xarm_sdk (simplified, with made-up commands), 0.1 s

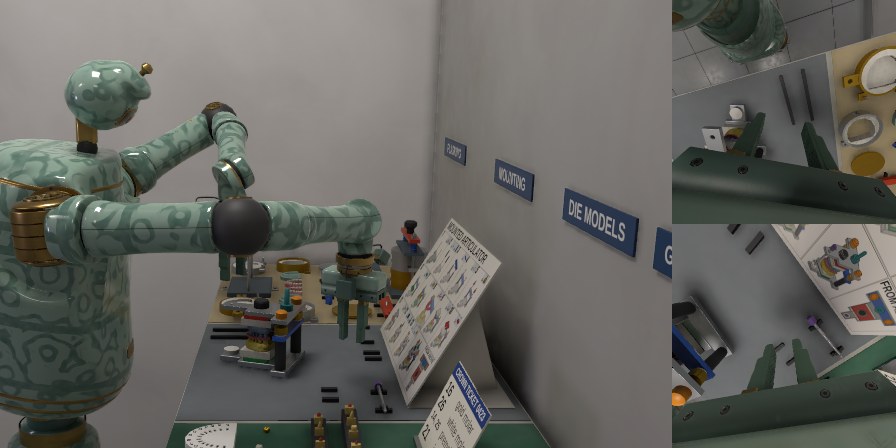R 577 -100 955, 0 1 -100, 87 -49 -1, 24. L 343 157 1003, 0 -1 -100, 49 87 -1, 50. Base. Camera 441 -1476 1426, 7 98 -19, 100 -7 3
right.set_servo_cartesian([577.2, -100.5, 954.5, -179.5, -0.7, 60.7])
right.set_gripper_position(183)
left.set_servo_cartesian([343.1, 157.4, 1003.3, -179.4, 0.4, 151.0])
left.set_gripper_position(389)
base.move(0.0, 0.0, 0.0)

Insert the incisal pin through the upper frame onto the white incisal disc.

right.set_servo_cartesian([603.8, -139.1, 928.9, -180.0, -0.8, 77.2])
right.set_gripper_position(159)
left.set_servo_cartesian([343.8, 157.4, 1002.9, -179.6, 0.2, 151.0])
base.move(-0.1, 0.0, 0.0)
